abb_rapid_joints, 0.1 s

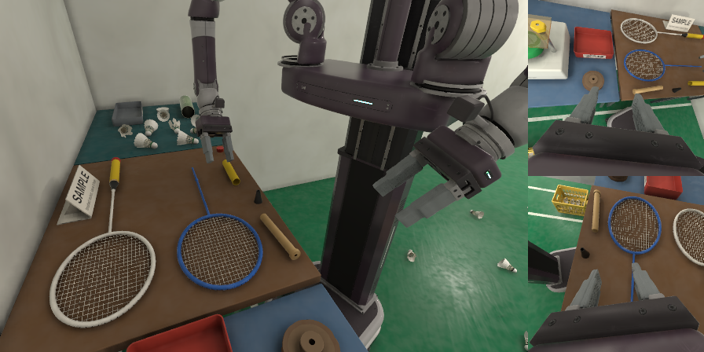R joints 48 31 65 82 61 41 -17, 301 -263 129, 24 60 -76, 97 -11 22, 56. L joints 48 8 54 121 95 44 3, 310 239 251, 53 -44 -72, -56 -82 9, 60. Torso joints 877. Base. Camera 691 355 490, -58 -64 -50, -74 67 2
T_ROB_R: MoveAbsJ [48.2,31.1,65.0,82.0,61.3,41.2,-16.9], vmax, fine, tool0;
T_ROB_R: g_MoveTo 55.9;
T_ROB_L: MoveAbsJ [48.5,8.2,54.0,121.2,95.4,43.9,2.9], vmax, fine, tool0;
T_ROB_L: g_MoveTo 60.4;
Set_torso [876.6];
Set_base [0.0,0.0,0.0];

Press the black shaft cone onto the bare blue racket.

T_ROB_R: MoveAbsJ [52.2,34.0,67.4,80.4,60.3,43.2,-22.2], vmax, fine, tool0;
T_ROB_R: g_MoveTo 47.9;
T_ROB_L: MoveAbsJ [36.0,15.7,55.5,113.4,97.2,45.4,4.3], vmax, fine, tool0;
T_ROB_L: g_MoveTo 51.4;
Set_base [0.1,0.0,0.0];
